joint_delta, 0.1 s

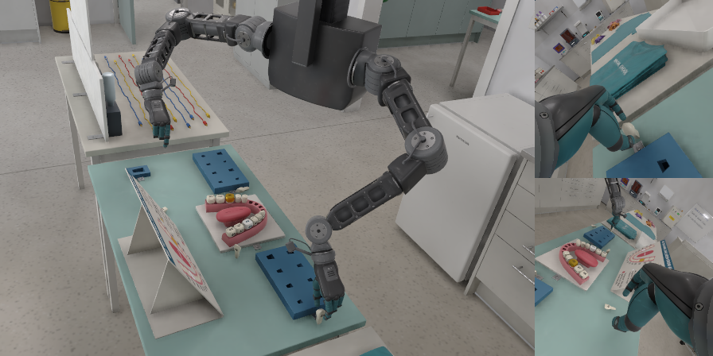R joints -9 84 -6 120 100 -49 -40, 414 -320 238, 0 0 -100, 49 87 0, 28, tips 15 17 124, 15 77 125, 6 44 74, -10 40 65. L joints 71 52 -110 86 -141 67 -62, 552 415 60, 0 0 -100, -51 -86 0, 20, tips 15 -23 124, 15 -71 125, 6 -43 74, -10 -40 66. Torso joints 469. Base. Camera 1443 750 1082, -71 -44 -55, -58 81 9

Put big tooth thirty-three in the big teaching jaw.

R499500500500501501500499t500500500m500500499r500500500 L488489498483493488508502t500501500i500500500m500499500r500500501
